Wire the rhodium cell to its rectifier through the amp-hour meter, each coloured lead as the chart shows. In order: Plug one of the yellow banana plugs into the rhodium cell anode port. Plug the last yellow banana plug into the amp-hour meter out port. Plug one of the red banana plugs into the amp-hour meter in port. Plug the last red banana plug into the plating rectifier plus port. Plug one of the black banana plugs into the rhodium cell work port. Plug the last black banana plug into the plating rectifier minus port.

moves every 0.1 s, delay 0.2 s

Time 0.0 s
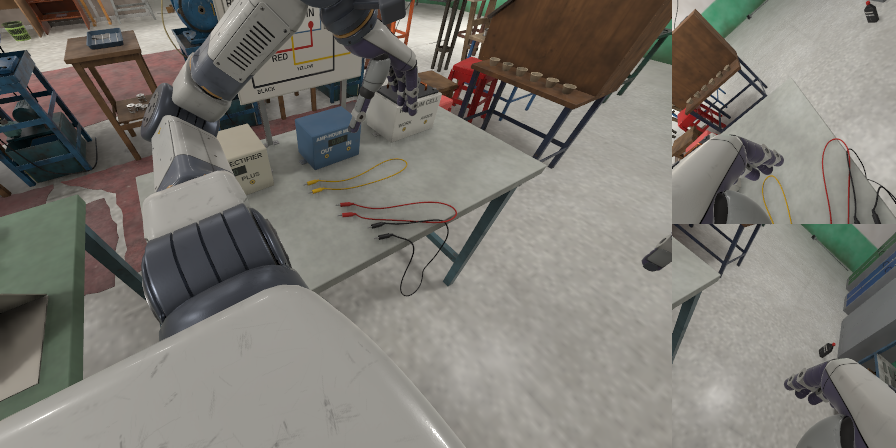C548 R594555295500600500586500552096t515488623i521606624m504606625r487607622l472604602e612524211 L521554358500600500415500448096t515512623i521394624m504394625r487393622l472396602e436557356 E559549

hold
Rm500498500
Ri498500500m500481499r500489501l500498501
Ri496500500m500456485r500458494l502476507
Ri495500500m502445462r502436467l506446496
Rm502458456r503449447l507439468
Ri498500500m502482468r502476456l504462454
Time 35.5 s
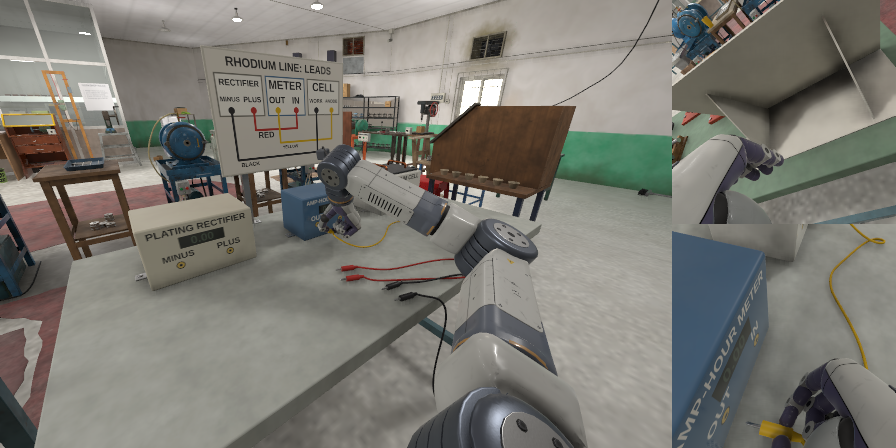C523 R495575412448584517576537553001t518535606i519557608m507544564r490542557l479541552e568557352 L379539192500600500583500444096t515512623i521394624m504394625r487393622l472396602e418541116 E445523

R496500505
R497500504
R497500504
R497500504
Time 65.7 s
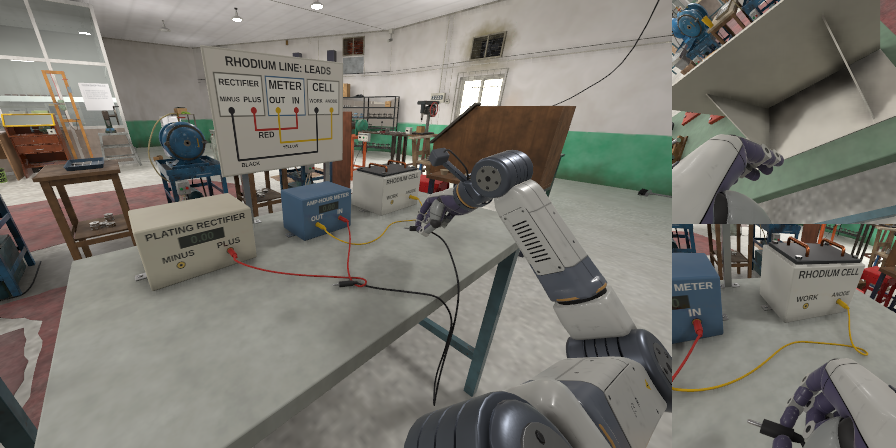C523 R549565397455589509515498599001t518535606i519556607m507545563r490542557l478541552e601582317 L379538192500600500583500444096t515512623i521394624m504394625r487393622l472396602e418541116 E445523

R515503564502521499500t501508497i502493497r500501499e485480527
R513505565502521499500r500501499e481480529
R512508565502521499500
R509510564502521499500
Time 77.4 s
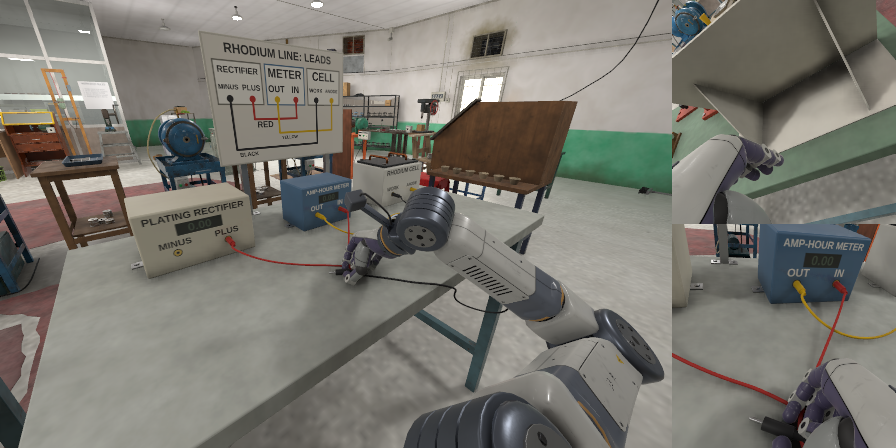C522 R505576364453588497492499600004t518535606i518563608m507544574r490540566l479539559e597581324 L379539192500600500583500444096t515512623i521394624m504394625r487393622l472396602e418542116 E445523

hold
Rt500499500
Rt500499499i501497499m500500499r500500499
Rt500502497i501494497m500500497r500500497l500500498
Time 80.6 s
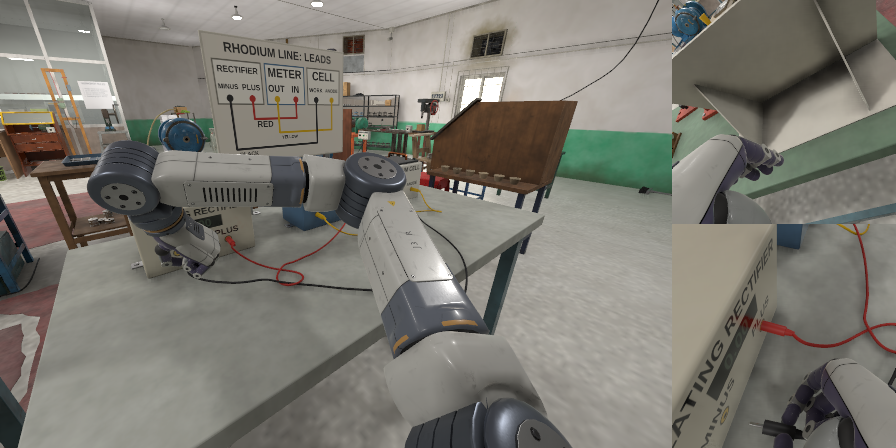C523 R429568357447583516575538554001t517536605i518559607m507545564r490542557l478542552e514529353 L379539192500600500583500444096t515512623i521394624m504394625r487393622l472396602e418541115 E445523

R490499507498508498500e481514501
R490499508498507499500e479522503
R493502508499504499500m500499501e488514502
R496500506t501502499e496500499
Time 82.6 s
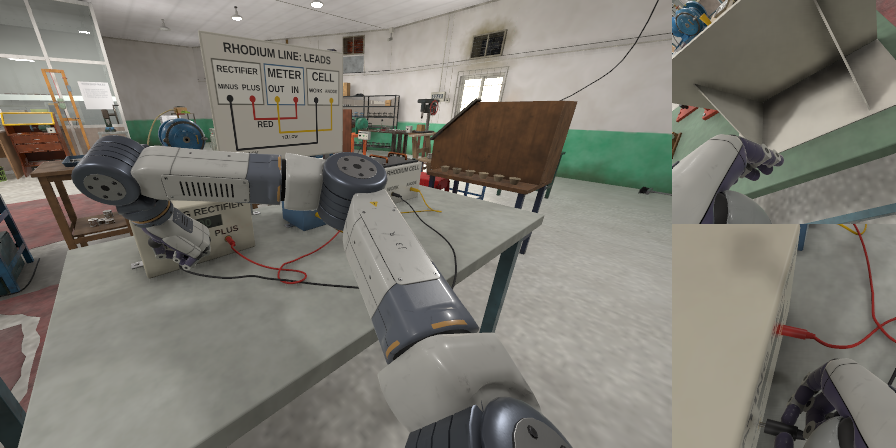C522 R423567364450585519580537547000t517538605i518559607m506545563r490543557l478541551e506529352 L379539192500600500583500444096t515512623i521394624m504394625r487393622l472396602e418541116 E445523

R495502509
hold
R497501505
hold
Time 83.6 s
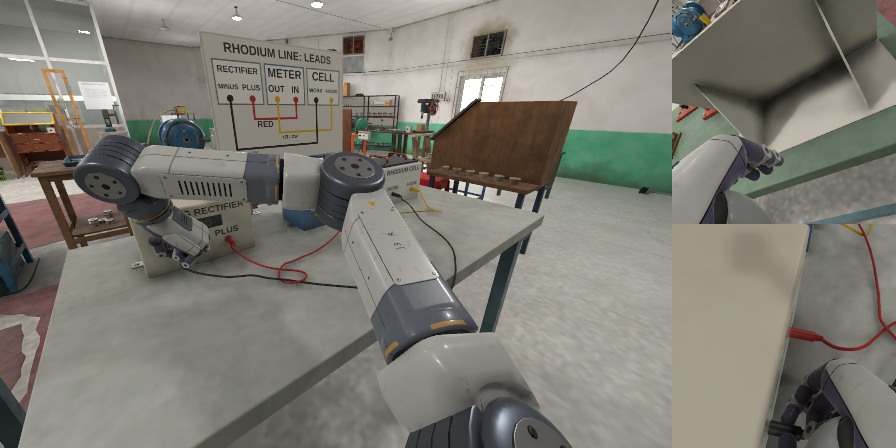C522 R422567365450584519580537547000t515538605i518559608m507545563r489543556l478542551e506529351 L379539192500600500583500444096t515512623i521394624m504394625r487393622l472396602e418541116 E445523

hold
hold
R502500500t502510495i502490495
Rt500500499i500499500
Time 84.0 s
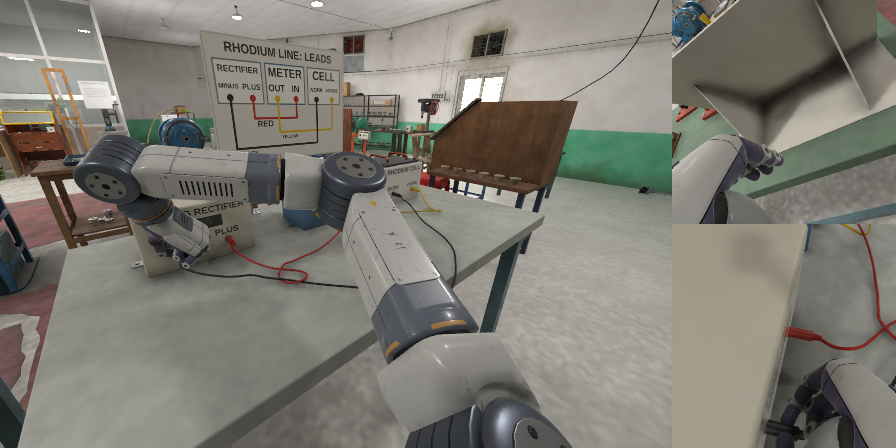C523 R423567364450584519580537547000t516538606i519558608m507545563r489543556l478542551e506529351 L379539192500600500583500444096t515512623i521394624m504394625r487393622l472396602e418541115 E445523

R501500501t500498500i500502500
R501499500t500496500i499505500
R503494498t500490500i498511499m500499503r500499502l500499501e503491497
R507487495t499479502i497521502m500499507r500498504l501497503e508484495
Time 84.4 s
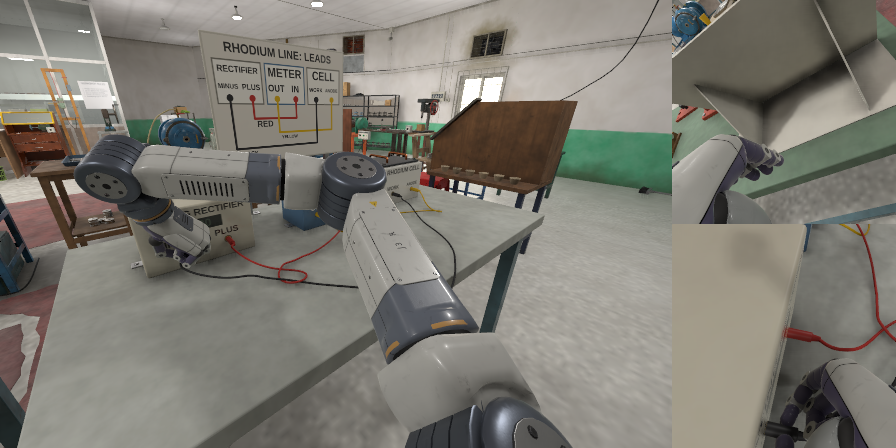C523 R423567365450584519580537547001t516536606i519559608m507545563r489543556l478542551e506529351 L379539192500600500583500444096t515512623i521394624m504394625r487393622l472396602e418541116 E445523

R510480492500495500500t499480511i497525515m500498507r500499503l501498505e514481495
R513475490500490500500t499479516i498517515m500500506r500499506e520480495
R518469489500485500500t500488513i500507510m500500505e527482496
R523462488500481500500i500502503r500499505l500501503e533487498
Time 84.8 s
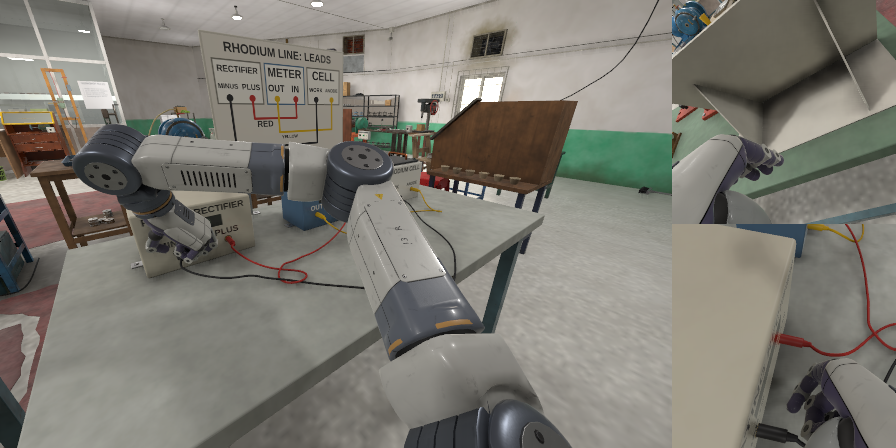C523 R425563363450584518579537548029t515518610i515580614m507543569r490541559l478539554e509524350 L379539192500600500583500444096t515512623i521394624m504394625r487393622l472396602e418541116 E445523

R529458489500479500500r500500502e538488498
R532458491500479500500t500499501r500500502l500500502e541487496
R532461494500480500500m500500501e539492497
R530467497500480500500l501500501
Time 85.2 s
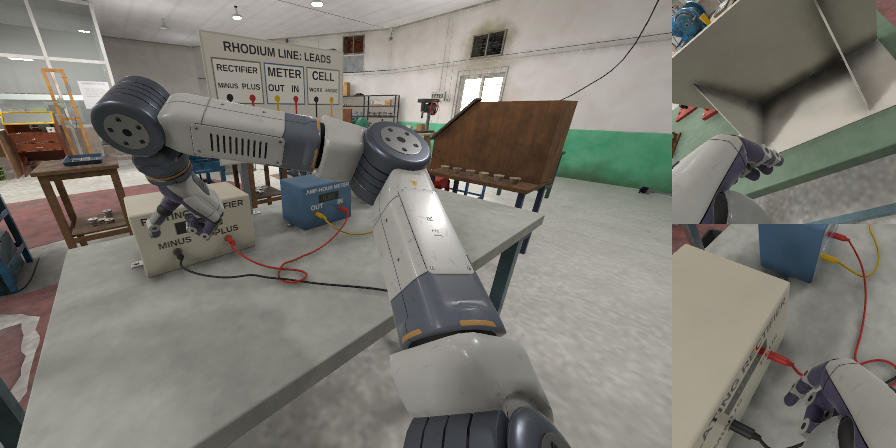C523 R434548358447584506565537566045t515506623i515589624m507543574r490540565l478540558e521518349 L379538192500600500583500444096t515512623i521394624m504394625r487393622l472396602e418541116 E445523

R524474500500483499500t500499500l501500501
R519481501500486499500
R511489500
R504496500500497500500
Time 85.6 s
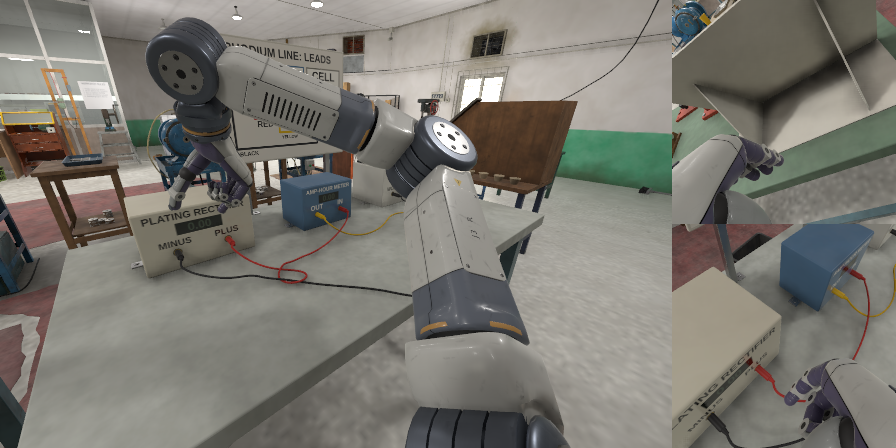C523 R446535356447584492546537581047t515505623i515589624m506543574r490540566l479540559e535517349 L379539192500600500583500444096t515512623i521394624m504394625r487393622l472396602e418541115 E445523

hold
hold
hold
hold
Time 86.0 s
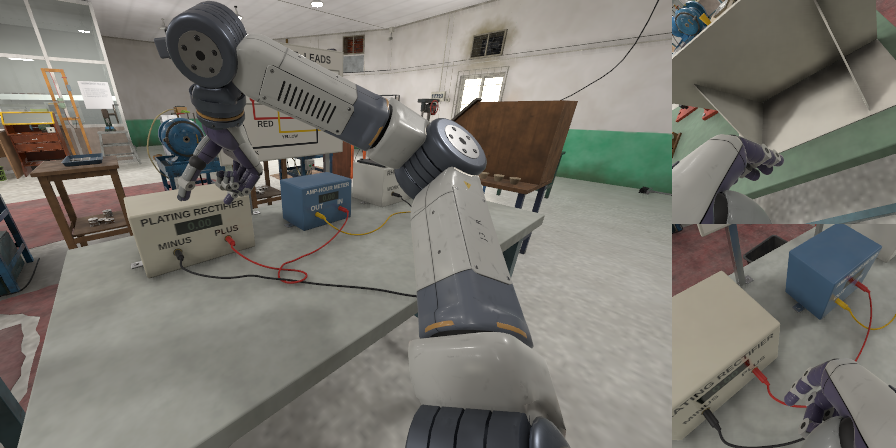C523 R448532356448585488540537584047t515504623i515589624m506543574r490540566l479540559e538517349 L379539192500600500583500444096t515512623i521394624m504394625r487393622l472396602e418541116 E445523

hold
hold
hold
hold
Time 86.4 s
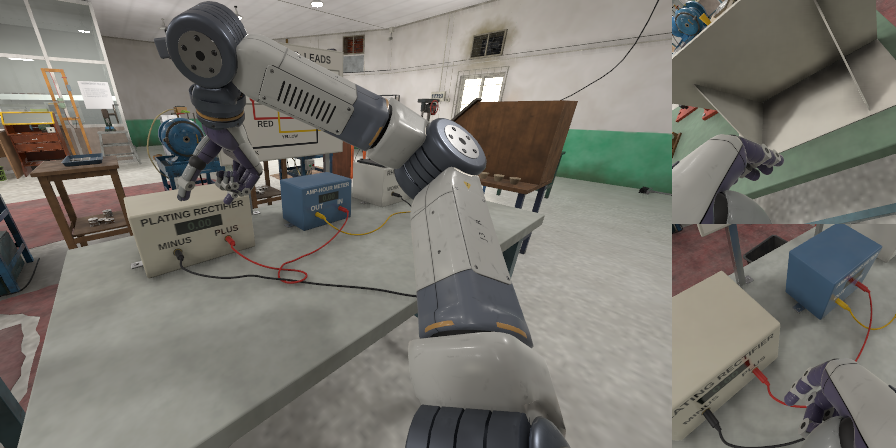C523 R448532356448585488540537584047t515504623i515589624m506543574r490540566l479540559e538517349 L379539192500600500583500444096t515512623i521394624m504394625r487393622l472396602e418541115 E445523

hold
hold
hold
hold
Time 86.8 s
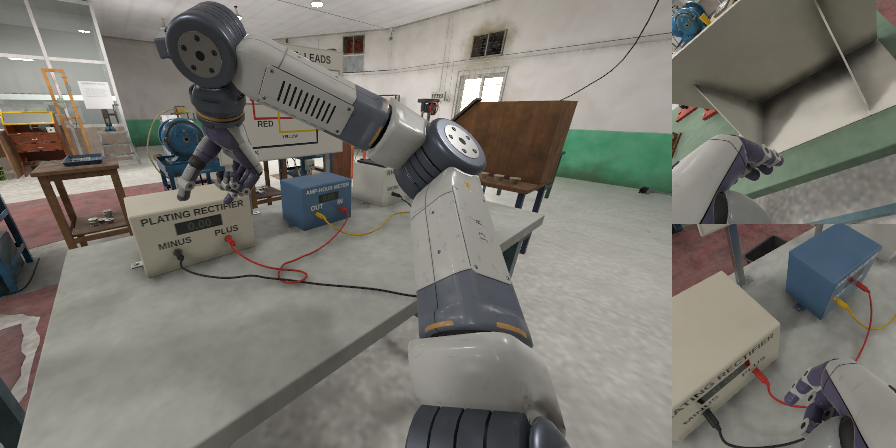C523 R448532356448585488540537584047t515504623i515589624m506543574r490540566l479540559e538517349 L379539192500600500583500444096t515512623i521394624m504394625r487393622l472396602e418541115 E445523

done
